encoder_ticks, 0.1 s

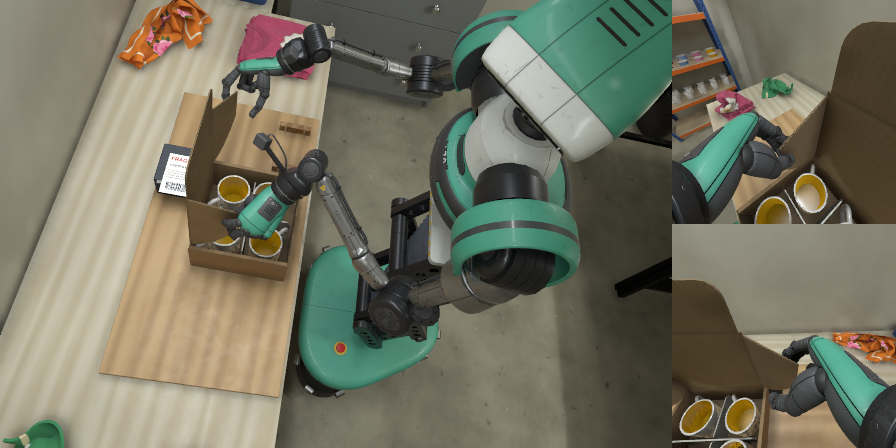R joints 10 30 -9 116 33 -66 54, 511 -170 290, 20 57 -80, 95 -31 1, 47, tips 15 17 125, 24 79 126, 7 79 125, -10 40 66, -21 39 59. L joints 16 6 -36 112 -33 -105 105, 476 108 268, 49 -14 -86, -29 -96 -1, 0, tips 17 -39 124, 24 -56 126, 6 -51 124, -10 -41 57, -22 -41 52. Torso joints 429. Base. Camera 394 569 1242, -12 -45 -88, -98 -11 19
2162,2385,1942,3368,2419,1294,2658,47,15,17,125,24,79,126,7,79,125,-10,40,66,-21,39,59,2233,2111,1639,3328,1678,848,3244,0,17,-39,124,24,-56,126,6,-51,124,-10,-41,57,-22,-41,52,429,0,0,2048

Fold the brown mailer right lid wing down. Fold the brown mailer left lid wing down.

2082,2425,1989,3374,2621,1381,2518,46,15,16,124,24,77,125,6,77,126,-10,40,65,-21,39,59,2214,2124,1628,3346,1668,866,3254,0,14,-56,117,21,-42,121,6,-51,124,-10,-42,56,-22,-42,51,429,0,0,2048
